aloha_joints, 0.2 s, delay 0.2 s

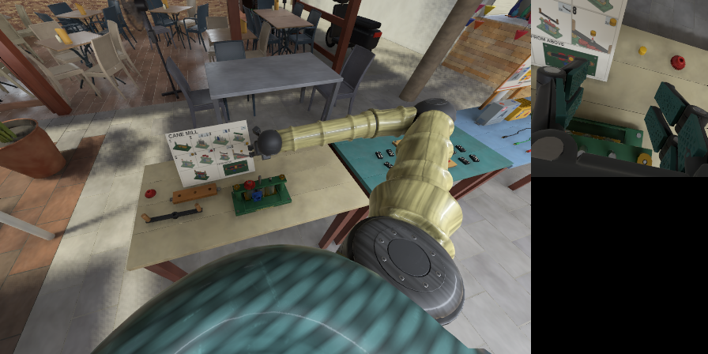R joints 86 74 79 135 36 77 90, 650 -362 269, 64 -22 -74, -32 -95 0, 74. Torso joints 799. Base. Head -33 51. Camera 114 -43 842, 53 -34 -78, -54 -84 0
[1.505, 1.288, 1.378, 2.350, 0.623, 1.338, 1.564, 0.66, 0.799, 0.000, 0.000, 0.000, -0.576, 0.889]

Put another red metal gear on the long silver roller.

[1.449, 1.328, 1.360, 2.182, 0.579, 1.182, 1.516, 0.66, 0.797, 0.000, 0.000, 0.000, -0.575, 0.889]
